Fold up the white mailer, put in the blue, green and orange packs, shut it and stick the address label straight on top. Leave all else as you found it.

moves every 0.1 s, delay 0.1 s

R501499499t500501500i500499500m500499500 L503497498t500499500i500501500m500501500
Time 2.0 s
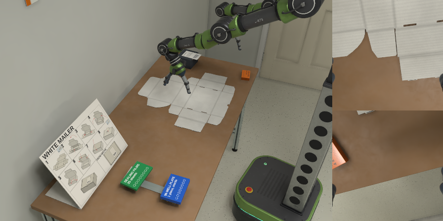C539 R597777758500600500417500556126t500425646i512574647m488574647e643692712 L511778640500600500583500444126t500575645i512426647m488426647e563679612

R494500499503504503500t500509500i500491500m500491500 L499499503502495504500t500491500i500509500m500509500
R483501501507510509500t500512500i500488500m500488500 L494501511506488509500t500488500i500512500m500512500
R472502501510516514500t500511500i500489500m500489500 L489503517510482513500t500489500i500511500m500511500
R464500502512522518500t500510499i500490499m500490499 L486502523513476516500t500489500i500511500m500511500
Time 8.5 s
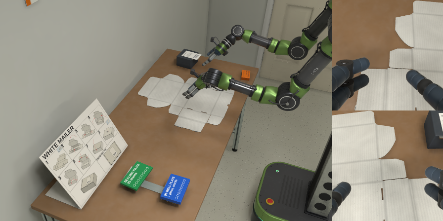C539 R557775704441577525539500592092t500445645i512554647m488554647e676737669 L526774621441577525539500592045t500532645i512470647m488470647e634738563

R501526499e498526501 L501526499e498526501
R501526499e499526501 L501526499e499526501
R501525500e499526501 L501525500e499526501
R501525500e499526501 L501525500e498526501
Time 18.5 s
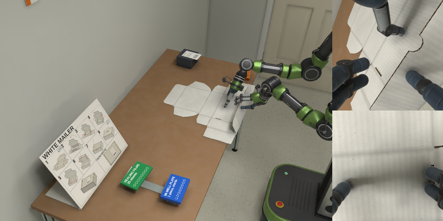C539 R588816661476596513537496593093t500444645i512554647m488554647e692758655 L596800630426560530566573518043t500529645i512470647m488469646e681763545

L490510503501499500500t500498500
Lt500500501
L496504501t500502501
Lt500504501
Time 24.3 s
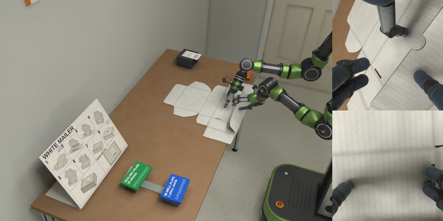C539 R588816661476596513537496593090t500446645i512553647m488551646e692758655 L597800628427561529568570523059t500545647i512470647m488469646e683763543

L531491468516481484500t500498499
L527489466521473478500t500493499
L519482468524465473500t500489499
L511476472526460470500t500489499
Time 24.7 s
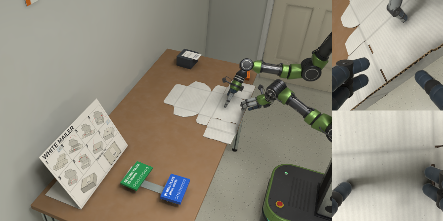C539 R588816661476596513537496593090t500446645i512553647m488551646e692758655 L607796617434571524570546555054t500540646i512470647m488469646e692761535

L504476476526456470500
L499482478525454471500
L494492480522452473500
L490500480520450475500
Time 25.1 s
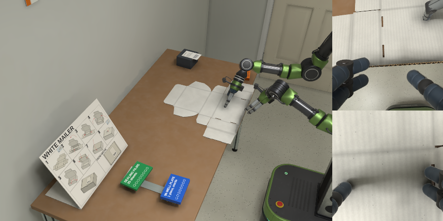C539 R588816661476596513537496593090t500446645i512553647m488551646e692758655 L607790609450585517539505592046t500533645i512470647m488469646e697760535

L487506481518449476500
L487508481517450477500
L488508484514457480500
L491506487511466485500
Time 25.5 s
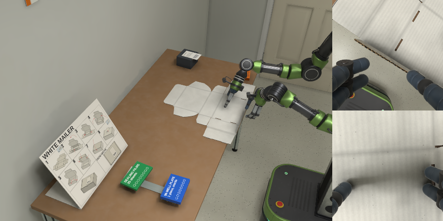C539 R588816661476596513537496593090t500446645i512553647m488551646e692758655 L603792602467594511481482597046t500533645i512470647m488469646e698760536

L494504493507478491500
hold
hold
hold
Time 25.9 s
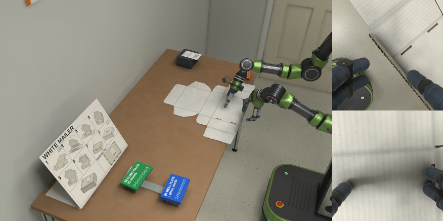C539 R588816661476596513537496593089t500446645i512553647m488551646e692758655 L602793601473596511462479590046t500533645i512470647m488469646e697760537

hold
L494514499499501497500
L488528499498502495500
L485542500498502495500
L484546503498502497500
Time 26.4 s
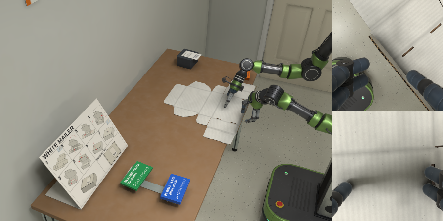C539 R588816661476596513537496593089t500446645i512553647m488551646e692758655 L600798600476597510462481591046t500533645i512470647m488469646e694761539

L477541509499503499500
L470531515498506500500
L466518521497512500500
L469508526495519499500
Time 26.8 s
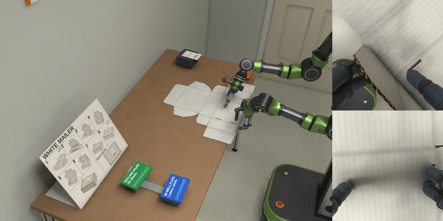C539 R588816661476596513537496593089t500446645i512553647m488551646e692758655 L592811603478597509466484593046t500533645i512469647m488469646e685763545

L476503532494529498500
L484500536493538498500
L494499540494544496500
L504499541495545495500
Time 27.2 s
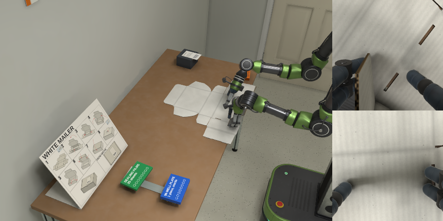C539 R588816661476596513537496593089t500446645i512553647m488552646e692758655 L584813614483598508499492600047t500533645i512468647m488469646e668762553

L514499539498540493500
L522499535500532492500
L529499528501524492500m500502500
L533499520502517493500
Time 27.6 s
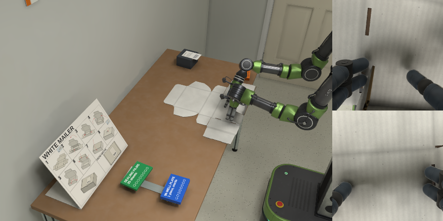C539 R588816661476596513537496593089t500446645i512553647m488552646e692758655 L589813627495599511541493591047t500533645i512469647m488467647e658760561

L535500511502512495500m500503500
L533500505501508498500
L524500501500505499500m500504500
hold
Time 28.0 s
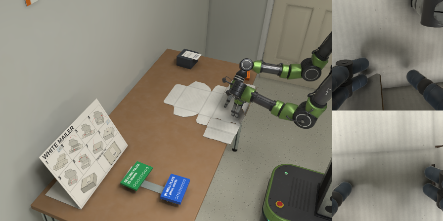C539 R588816661476596513537496593090t500446645i512553647m488552646e692758655 L600813631501599512553489584047t500533645i512469647m488468647e661760560

hold
L499500500
L485500500500496501500
L470499497499492504500m500501500
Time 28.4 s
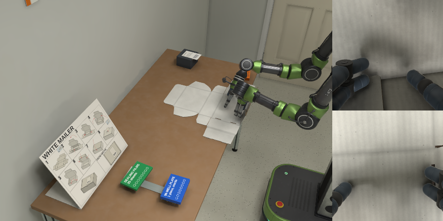C539 R588816661476596513537496593090t500446645i512553647m488552646e692758655 L601813631501599512554489583046t500533645i512469647m488470647e661760560

L458495486499488508500
L454488474499486511500m500499500
L463471468502488512500
L476454467505491511500m500498500
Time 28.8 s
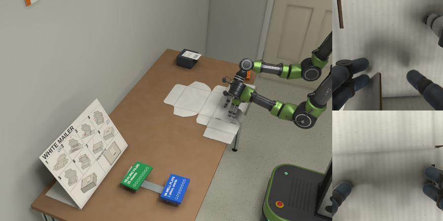C539 R588816661476596513537496593090t500446645i512553647m488552646e692758655 L588811626491599511544494590046t500533645i512469647m488470647e659760559

L487443467509495509500
L494442463512497508500
L497457452516498506500
L499475439518498504500
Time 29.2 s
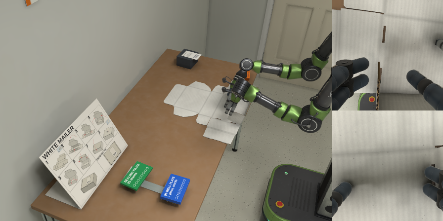C539 R588816661476596513537496593090t500446645i512553647m488552646e692758655 L583793614480596520539489592046t500533645i512469647m488469647e665762553

L500492430520498502500
L500503428521498500500
L500516435520498499500
L501528444517498498500
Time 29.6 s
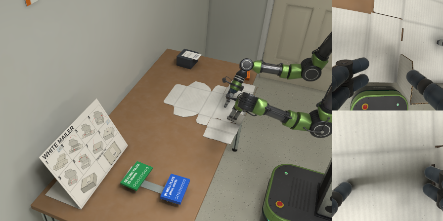C539 R588816661476596513537496593090t500446645i512553647m488552646e692758655 L582789592477588541537469587046t500533645i512469647m488469647e674763548

L500539455515499497500
L501545463512500496500
L501544471510500496500
L501537478508500496500
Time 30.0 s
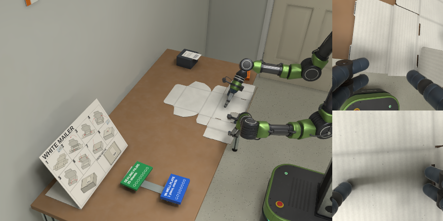C539 R588816661476596513537496593090t500446645i512553647m488552646e692758655 L583802577479580556535453581046t500533645i512469647m488469647e672763546

R503508500 L501524486
hold
hold
hold
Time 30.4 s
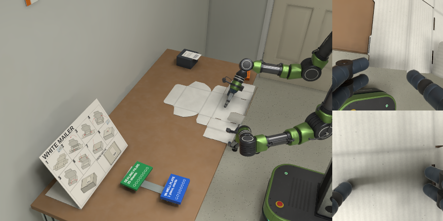C539 R588816661476596513537496593089t500446645i512553647m488552646e692758655 L583809573481577561533447578046t500533645i512469647m488469647e670762545

hold
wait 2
L500501501
hold
hold
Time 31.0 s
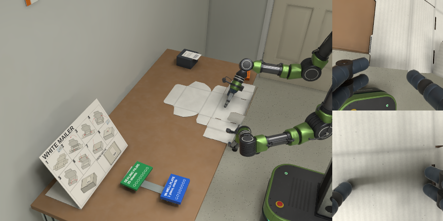C539 R588816661476596513537496593089t500446645i512553647m488552646e692758655 L583810573482578560533447578046t500533645i512469647m488469647e670762545

hold
L501512501
L502523502
L504527508
L506522514
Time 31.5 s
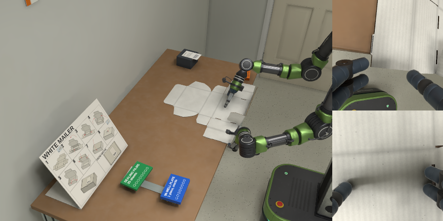C539 R588816661476596513537496593089t500446645i512553647m488552646e692758655 L583814573482577561533447578046t500533645i512469647m488469647e669762545

L508506518
L507489519
L500472520
L492461521501500500500
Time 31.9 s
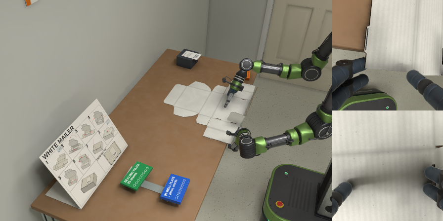C539 R588816661476596513537496593089t500446645i512553647m488552646e692758655 L585816579482578560533447578046t500533645i512469647m488469647e672763546

L487456526
L485455531
L486459534
L489464535499500501500
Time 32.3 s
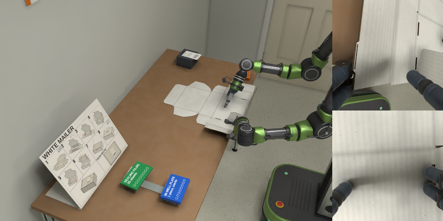C539 R588816661476596513537496593089t500446645i512553647m488552646e692758655 L581802587482577561533447578047t500533645i512468647m488469647e670762547

L493468537498500502500
L496470540497500502500
L500473543495500502500i500503499
L502476546494500503500
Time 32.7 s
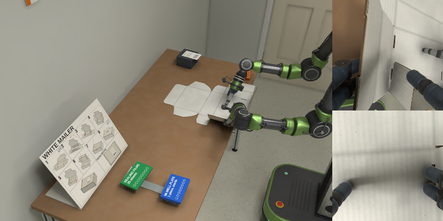C539 R588816661476596513537496593089t500446645i512553647m488552646e692758655 L578791600481579558534450580048t500533645i512468647m488468647e668762548

L506482545494500503500
L509487544494500503500m500502500
L513493545494500502500i500500501
L516497547494501501500
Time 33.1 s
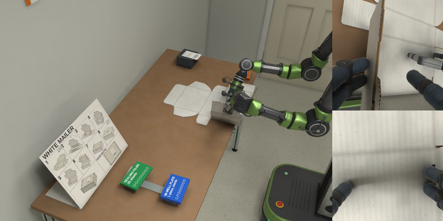C539 R588816661476596513537496593089t500446645i512553647m488552646e692758655 L580786614478583552535457583047t500533645i512470646m488467647e668762551

L517501544495501500500m500503499
L514502536496501500500
L504493516
L492482495m500506499
